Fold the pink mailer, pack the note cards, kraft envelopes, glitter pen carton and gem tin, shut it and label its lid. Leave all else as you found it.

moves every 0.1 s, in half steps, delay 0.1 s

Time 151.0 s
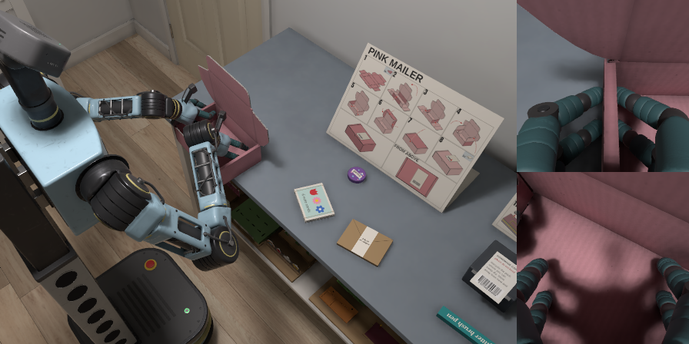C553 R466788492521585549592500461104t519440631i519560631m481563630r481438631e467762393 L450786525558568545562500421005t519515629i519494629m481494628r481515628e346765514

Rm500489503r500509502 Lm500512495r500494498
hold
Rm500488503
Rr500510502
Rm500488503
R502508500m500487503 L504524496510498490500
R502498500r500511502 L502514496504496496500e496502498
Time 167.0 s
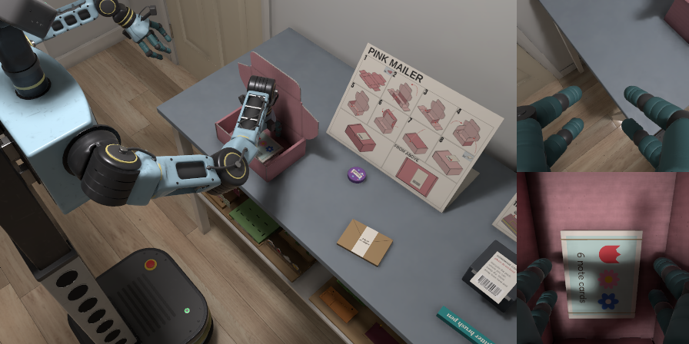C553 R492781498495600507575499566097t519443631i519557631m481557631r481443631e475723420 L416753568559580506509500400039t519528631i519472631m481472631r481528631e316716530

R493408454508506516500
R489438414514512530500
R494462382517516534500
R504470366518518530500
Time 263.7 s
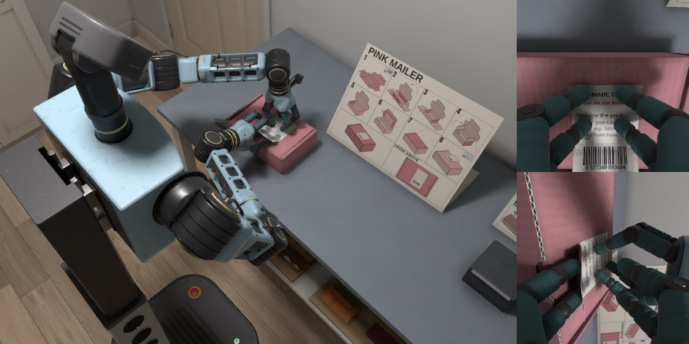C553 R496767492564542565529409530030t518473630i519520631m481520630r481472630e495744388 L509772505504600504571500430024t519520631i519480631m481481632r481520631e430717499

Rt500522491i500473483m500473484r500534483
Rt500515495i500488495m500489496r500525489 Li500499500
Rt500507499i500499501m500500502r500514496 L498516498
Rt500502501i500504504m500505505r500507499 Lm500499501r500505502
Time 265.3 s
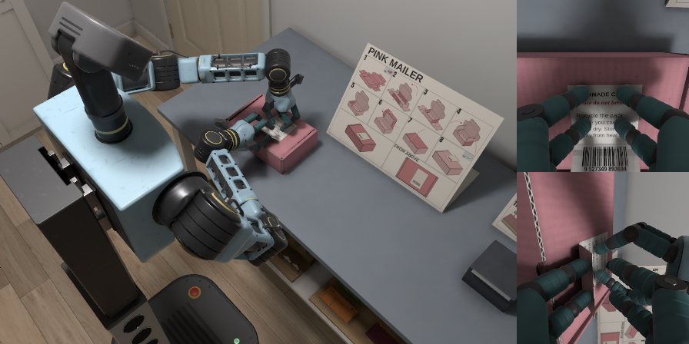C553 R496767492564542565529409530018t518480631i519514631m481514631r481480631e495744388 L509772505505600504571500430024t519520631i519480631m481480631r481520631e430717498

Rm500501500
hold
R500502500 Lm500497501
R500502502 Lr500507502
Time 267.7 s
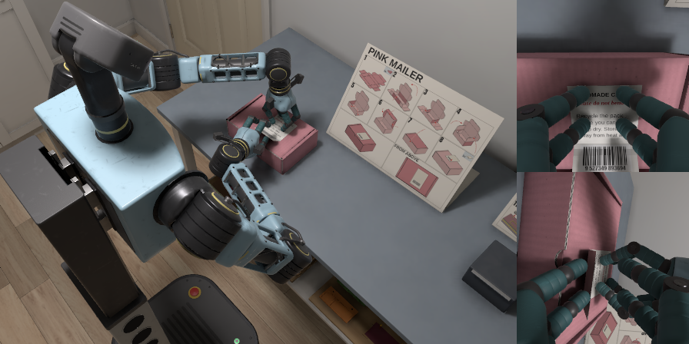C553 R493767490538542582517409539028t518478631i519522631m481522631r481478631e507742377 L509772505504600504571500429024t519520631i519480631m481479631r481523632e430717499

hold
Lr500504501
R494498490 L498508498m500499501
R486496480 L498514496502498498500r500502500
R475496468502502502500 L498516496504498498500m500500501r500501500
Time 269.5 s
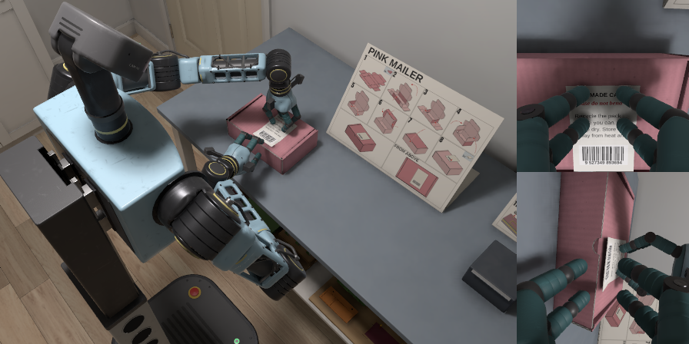C553 R488772477543542580520409537028t518478631i519522631m481522631r481478631e504746368 L509772504505600505571500430024t519520631i519480631m481479631r481522631e430717498

R526568502 L500510504r500496500
R522546512 L494512500
R512524510498502500500 L486512492m500501500
L476512484502498500500m500499500
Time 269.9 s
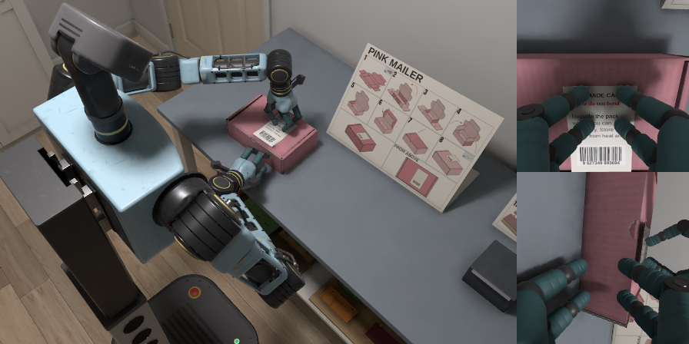C553 R492783475546542579521409536028t518478631i519522631m481522631r481478631e503746366 L510772504505600505571500430024t519520631i519480631m481484631r481520631e431717498

L468512473
Rm500500501 L464512469m500497500
L463512467m500496501r500501501
L463512467m500495501r500503502
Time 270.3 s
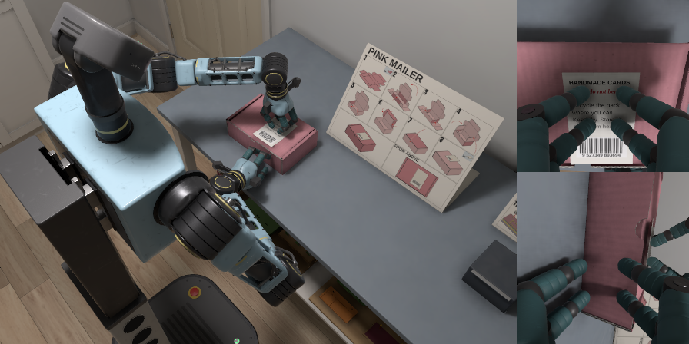C553 R493784475546542578521409537028t518478631i519522631m481522631r481478631e503746366 L506773500505600505572500430024t519520631i519480631m481485630r481515630e426720499

L465512467m500494502r500505502
L466510469m500494502r500506502
R498496492t500491500i500509500m500511500r500491500 L472508474m500494502r500507503
R499480468500498500500t500489500i500511500m500515500r500489500 L480500484m500494502r500508503
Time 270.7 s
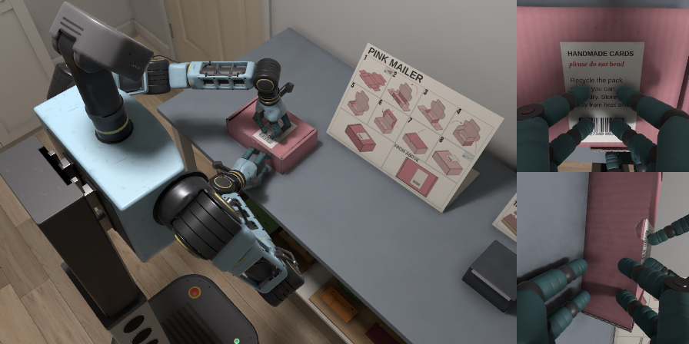C553 R493784475546542578521409537028t518478631i519522631m481521631r481478631e503746366 L501773496505600505572500430024t519520631i519480631m481483630r481515630e422722500

R503464444500494500500m500516500 L486482494t500508500i500492500m500485501r500517502
R523450434m500509500 L484450506t500513500i500487500m500478500r500524501e490480518
R545442435502492500500m500501500 L476424524m500485500e482470530
R561438441502492500500m500498500 L455426549m500495500r500506499
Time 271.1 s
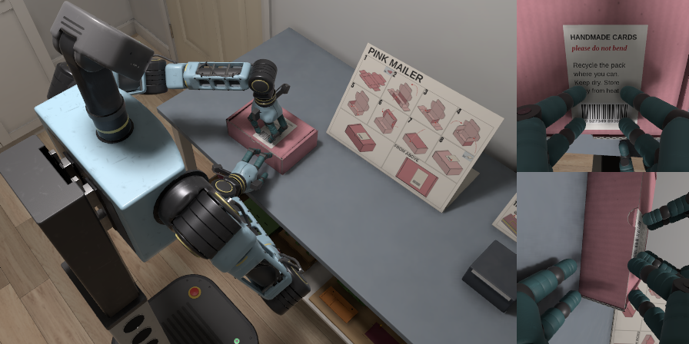C553 R493779469544543579521410537049t518467631i519532631m481536631r481468631e506745359 L499771495505600505572500430037t519527631i519474631m481471631r481529632e420722501

R567436443m500497500 L437442571m500502500r500498499
R571434447500494498500 L427458587
R571436447500494498500 L421466593
R571436447500492498500 L419470593r500498500
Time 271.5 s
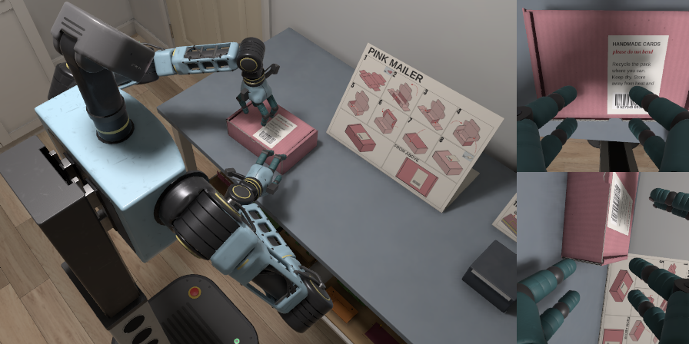C553 R504769459541543581520410538050t518467631i519533631m481534631r481468631e516736347 L491760505505600505572500430049t519533631i519467631m481466631r481535631e412718507

R563442451 L419470593
R543460465 L419470593e428466523
R520478482502498500500 L419468593
L418468595
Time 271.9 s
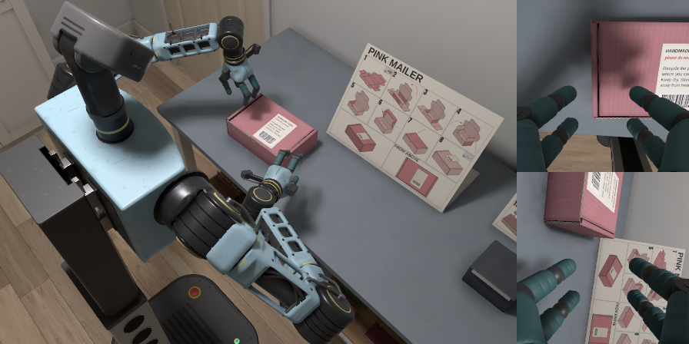C553 R514760451538543582518410539050t518467631i519533631m481534631r481468631e524724337 L478755520505600505572500430050t519533631i519467631m481466631r481533631e399714512

L427472585
L449482557
R500500498 L474490528
hold
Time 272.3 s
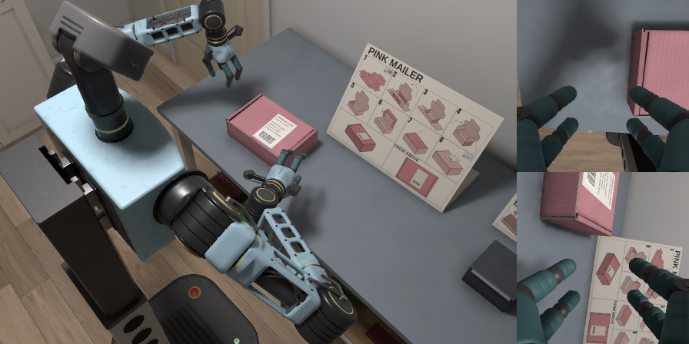C553 R515759451537542583518409538050t518467631i519533631m481534631r481468631e524723336 L466751534505600505572500430050t519533631i519467631m481466631r481533631e390709514

hold
hold
hold
hold
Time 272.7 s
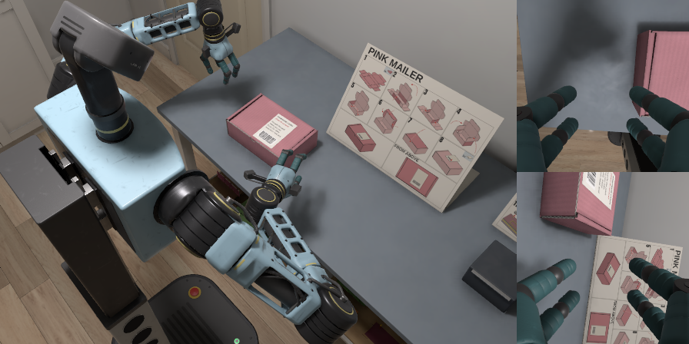C553 R515759451537542583518409538050t518467631i519533631m481533631r481468631e524723336 L465750535505600505572500430050t519533631i519467631m481466631r481533631e389708514

hold
hold
hold
hold
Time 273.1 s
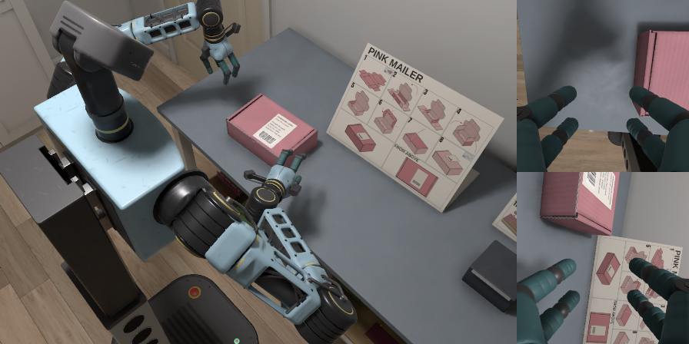C553 R515759451537542583518409538050t518467631i519533631m481533631r481468631e524723336 L465750535505600505572500430050t519533631i519467631m481466631r481533631e389708514

hold
hold
hold
hold
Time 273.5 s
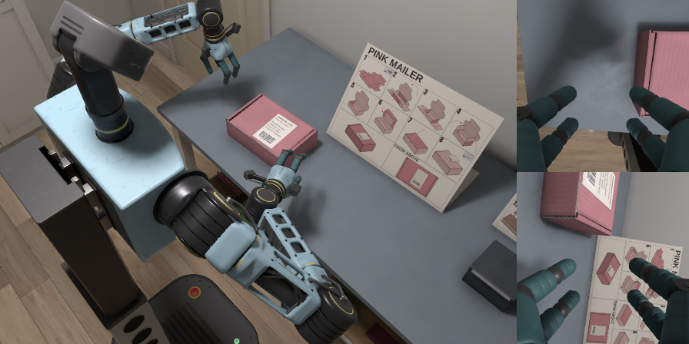C553 R515759451537542583518409538050t518467631i519533631m481533631r481468631e524723336 L465750535505600505572500430050t519533631i519467631m481466631r481533631e389708514

done
